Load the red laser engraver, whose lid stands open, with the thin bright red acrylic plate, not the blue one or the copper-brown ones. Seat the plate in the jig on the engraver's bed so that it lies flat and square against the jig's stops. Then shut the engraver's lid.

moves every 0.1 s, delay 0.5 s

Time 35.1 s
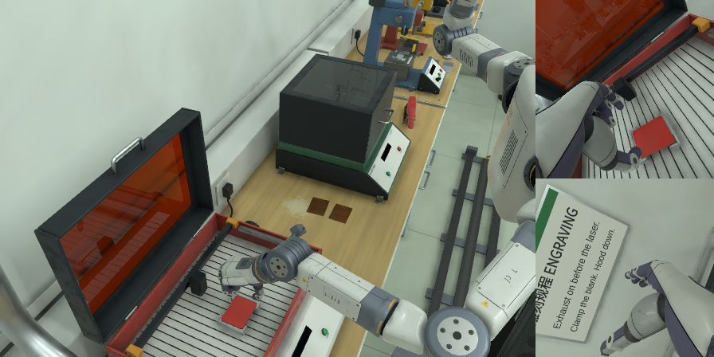C540 R582571577404483479476520595096t515488623i521606624m504606625r487607622l472604602e640649597 L484724415490599505590511459043t515493620i515414620m506456573r490460564l479461557e576677352

Lt501508503i503491504m499495523
Lt501514504i505486504m499472544
Lt501516502i507489503m500448544
Lt501511501i506491501m501448528
Lt500506500i504495500m502462508
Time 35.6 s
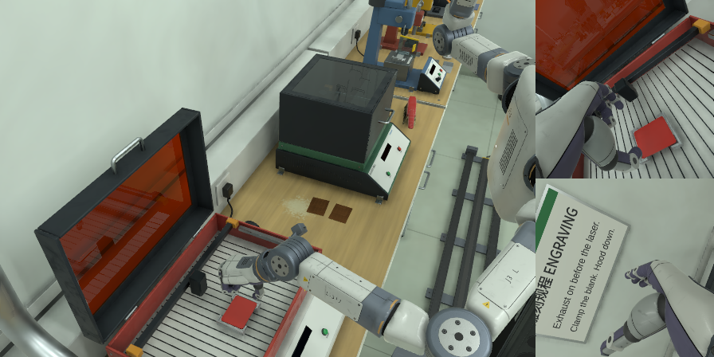C540 R581572577404483479476520595096t515488623i521606624m504606625r487607622l472604602e640649597 L484724415489599505590512459043t515493620i515413620m506456574r490460566l478461559e576676352

Lt499502499m501482500
Lt499501500
L500498500t499494501i500505501m500506500
L498489501501500502500t499483501i500513501m500512500
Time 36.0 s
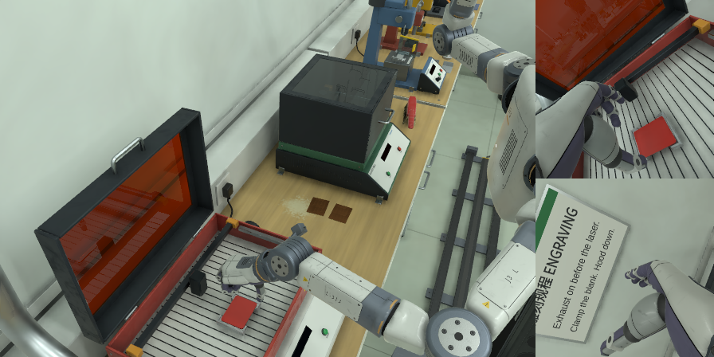C540 R581572577404483479476520595096t515488623i521606624m504606625r487607622l472604602e640649597 L483724415489599505590512459075t516506623i520399624m505433617r490460566l478461559e576676352

L496477502502500504500t500484501m500512500
L493462503503500507500t500488500m500512500e500488494
L491452504504500509500t500488500i500507499m500512500e499486494
L490445505505500511500t500486500i500510500m500512500e499486494
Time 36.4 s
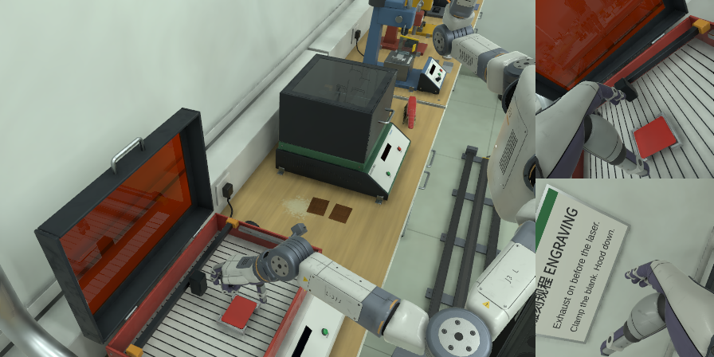C540 R581572577404483479476520595096t515488623i521606624m504606625r487607622l472604602e640649597 L484724415489599505590512459096t516512623i524395625m506395625r490460566l478461559e576676352

L489442505506500511500t500486500i500511500m500512500e498488496
L489440505506500511500t500489500i500511500m500512500e497489498
L489441505505500511500t500492500i500511500m500512500e496488499
L489441506505500512500t500499500i500511500m500505500e495489501
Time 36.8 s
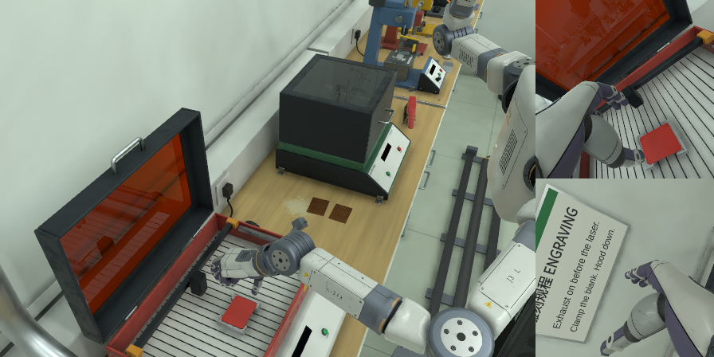C540 R581572577404484479476520595096t515488623i521606624m504606625r487607622l472604602e640649597 L482716416485599507590517459072t515495624i523408626m506408625r490460566l478461559e576674351

L489441505505500512500t500498500i500506500m500504500e494488502
L489441505506500511500i500501500e493489504
L488442505506500511500t501491498i500503499m500506498r500500499l501500499e492489505
L487442506506500512500t500497499m500502499r500500501l501500500
